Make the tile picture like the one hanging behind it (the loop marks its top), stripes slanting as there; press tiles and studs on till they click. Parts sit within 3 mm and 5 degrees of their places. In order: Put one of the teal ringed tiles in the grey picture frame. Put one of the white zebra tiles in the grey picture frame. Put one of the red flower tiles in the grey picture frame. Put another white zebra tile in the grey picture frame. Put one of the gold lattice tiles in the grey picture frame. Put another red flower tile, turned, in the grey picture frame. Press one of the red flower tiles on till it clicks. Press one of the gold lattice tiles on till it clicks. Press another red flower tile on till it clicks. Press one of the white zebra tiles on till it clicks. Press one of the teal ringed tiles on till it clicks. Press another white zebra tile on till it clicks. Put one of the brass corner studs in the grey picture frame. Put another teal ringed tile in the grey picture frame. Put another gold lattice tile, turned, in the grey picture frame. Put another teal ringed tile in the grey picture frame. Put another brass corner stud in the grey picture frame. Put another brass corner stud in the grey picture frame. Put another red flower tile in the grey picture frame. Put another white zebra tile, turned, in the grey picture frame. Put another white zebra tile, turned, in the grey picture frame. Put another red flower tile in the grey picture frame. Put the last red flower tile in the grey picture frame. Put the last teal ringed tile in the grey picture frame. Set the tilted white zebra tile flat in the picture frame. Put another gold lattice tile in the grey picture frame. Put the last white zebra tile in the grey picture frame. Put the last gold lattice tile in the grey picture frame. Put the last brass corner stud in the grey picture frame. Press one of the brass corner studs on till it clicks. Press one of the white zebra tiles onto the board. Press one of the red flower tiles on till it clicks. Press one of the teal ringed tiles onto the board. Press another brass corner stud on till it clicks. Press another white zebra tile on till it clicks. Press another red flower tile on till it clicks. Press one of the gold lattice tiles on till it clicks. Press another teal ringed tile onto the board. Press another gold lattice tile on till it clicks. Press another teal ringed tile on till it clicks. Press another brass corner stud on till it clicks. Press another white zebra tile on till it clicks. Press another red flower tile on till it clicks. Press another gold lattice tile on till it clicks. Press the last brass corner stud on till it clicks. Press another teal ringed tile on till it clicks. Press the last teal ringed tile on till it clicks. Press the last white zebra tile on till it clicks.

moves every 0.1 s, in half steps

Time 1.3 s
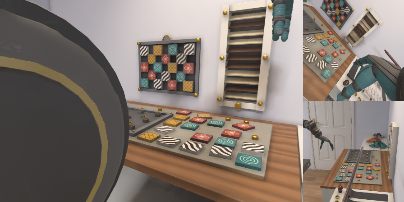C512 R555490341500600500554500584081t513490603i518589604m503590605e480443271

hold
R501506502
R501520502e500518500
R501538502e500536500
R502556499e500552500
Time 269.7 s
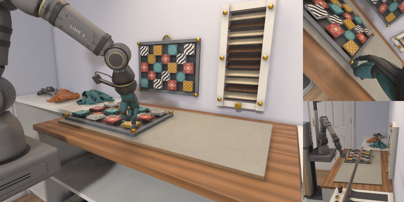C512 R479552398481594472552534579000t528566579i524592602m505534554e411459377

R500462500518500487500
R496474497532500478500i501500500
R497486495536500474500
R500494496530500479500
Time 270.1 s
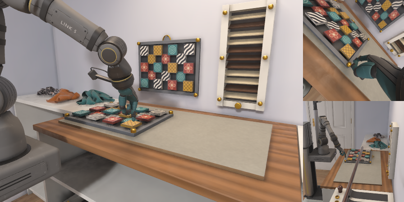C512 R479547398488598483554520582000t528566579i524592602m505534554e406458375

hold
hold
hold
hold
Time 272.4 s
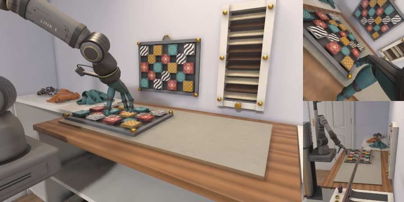C512 R471541408496600493555508583081t513490603i518589604m504590605e393457371

R397434610507500497500
R398434612507500497500
R398436612507500497500
R398436612507500497500
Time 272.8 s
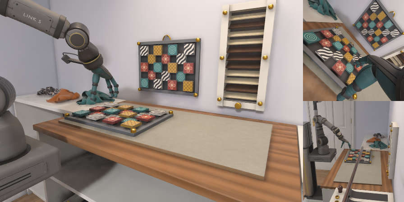C512 R455531424498600496555504583081t513490603i518589604m504590605e379460367

R404440602507500497500
R417448587
R441464563
R467478538
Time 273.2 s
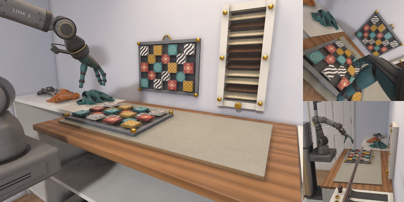C512 R442523438500600499555501583081t513490603i518589604m504590605e372463365

R487490519503500501500
R497496508
hold
hold
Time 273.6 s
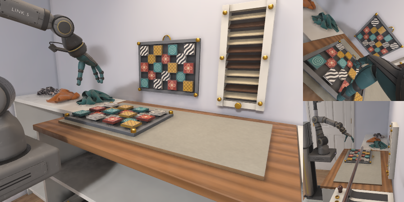C512 R440522440500600500555500583081t513490603i518589604m504590605e371463365

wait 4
R504498498
hold
hold
R503500501
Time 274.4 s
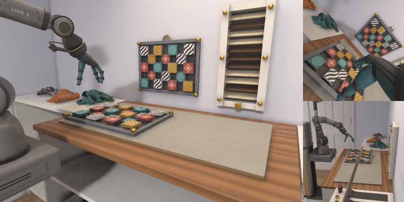C512 R440522440500600500555500583081t513490603i518589604m504590605e371463365

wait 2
R487514506498504501500
R473530513496508502500
R451554523495514504500
R433572531494520505500e489506505
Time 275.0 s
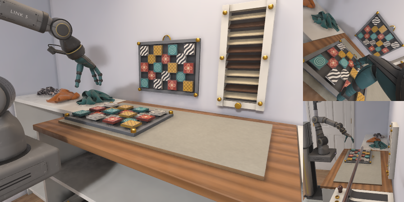C512 R437525441499600499558501582081t513490603i518589604m504590605e370463365

R422584537494524505500e494502507
R415590540492524506500e501498513
R413592541493524508500e501498526
R415590540494524507500e504496536
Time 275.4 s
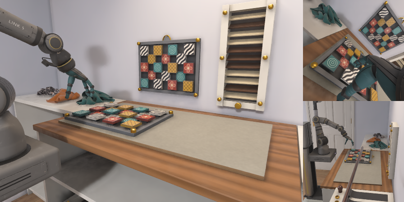C512 R425537447496600495567506574081t513490603i518589604m504590605e369463367

R426578535494522507500e503496539
R440562528496518506500
R462540518
R480522509
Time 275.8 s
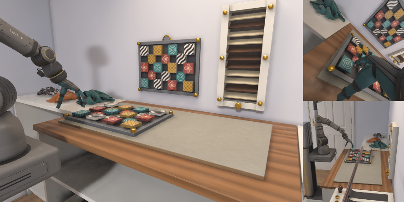C512 R415548451493599493574510567081t513490603i518589604m504590605e369463373

hold
hold
hold
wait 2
Rt515507502i500506498m500503500
